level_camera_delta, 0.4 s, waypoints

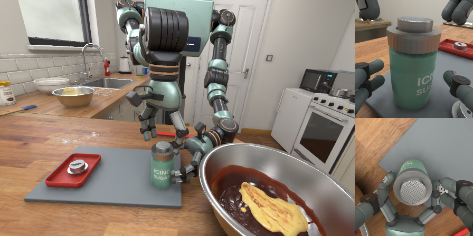R -24 201 336, 0 100 1, -74 0 67, 71, tips 0 -44 145, 12 43 146, -12 43 146. L -11 280 347, -81 17 -56, -57 0 82, 78, tips 0 48 145, 12 -47 146, -12 -47 146. Base. Camera 1249, 2 38 92, 100 -6 0

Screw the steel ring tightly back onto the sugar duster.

R444481502500500500513t500493500i500507500m500507500 L546478562500500500502t500501500i500499500m500499500 B500500500
